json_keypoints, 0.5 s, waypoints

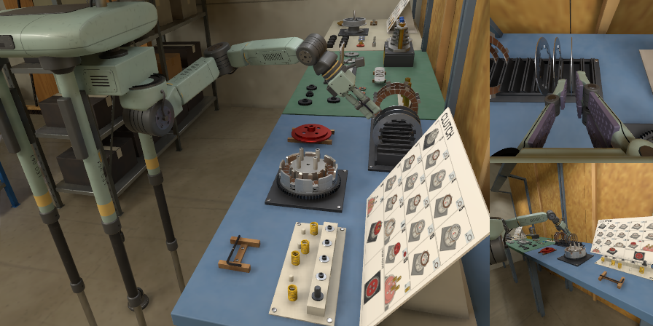R 837 211 156, 71 0 -71, 0 -100 0, 13. Base. Camera 834 -919 605, -29 82 -49, 95 29 -8
{"arm": {"points": [752.1, 210.4, 241.2, 836.7, 227.3, 156.1, 836.8, 194.3, 156.1]}, "base": [0.0, 0.0, 0.000]}

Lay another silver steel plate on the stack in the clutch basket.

{"arm": {"points": [780.0, 210.0, 212.6, 864.6, 227.0, 127.6, 864.8, 194.0, 127.6]}, "base": [-0.1, 0.1, 0.000]}
